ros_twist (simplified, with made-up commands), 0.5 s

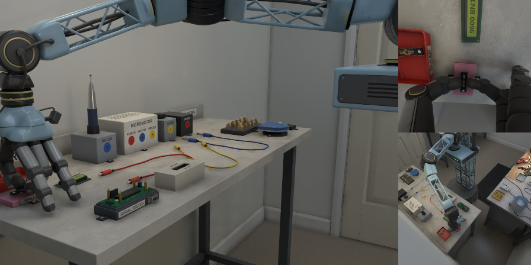R 673 622 21, 0 0 -100, -100 -9 0, 8, tips 0 -18 158, 30 109 170, 0 13 160, -30 107 170. Base. Camera -66 1050 306, 57 -80 -21, -82 -58 1

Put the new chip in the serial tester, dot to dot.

twist: {linear: {x: -0.017, y: -0.009, z: 0.077}, angular: {x: 0.00, y: 0.00, z: 0.00}}
gripper: {position: 0.000}
thumb: {thumb_x: 0.000, thumb_y: 0.000, thumb_z: 0.000}
index: {index_x: 0.000, index_y: -0.002, index_z: 0.002}
middle: {middle_x: 0.000, middle_y: 0.000, middle_z: 0.000}
ring: {ring_x: 0.000, ring_y: -0.016, ring_z: 0.008}
cmd_vel: {linear: {x: 0.000, y: 0.000}, angular: {z: 0.000}}
